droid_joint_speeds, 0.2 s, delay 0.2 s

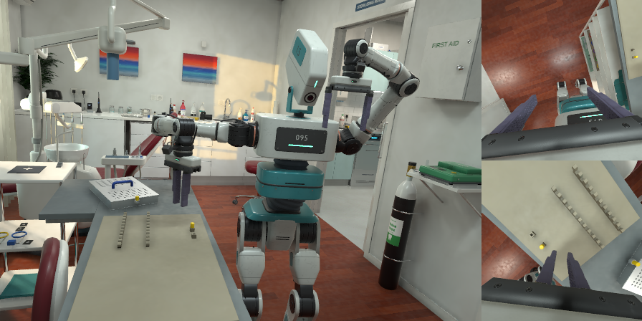R joints 86 99 -77 123 -85 97 66, 299 -448 98, -1 -1 -100, -67 -75 1, 27. L joints 156 27 -103 95 -31 104 -112, 287 103 400, 0 0 -100, 0 -100 0, 128. Torso joints 369. Base. Camera 1389 -388 497, -97 12 -21, 11 99 9

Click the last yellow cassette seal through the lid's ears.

[-0.13, -0.22, -0.09, -0.04, -0.14, -0.17, 0.17, 0.79, 0.00, 0.00, 0.00, 0.00, 0.00, 0.00, 0.00, 0.00, 0.000, 0.000, 0.000, 0.00]
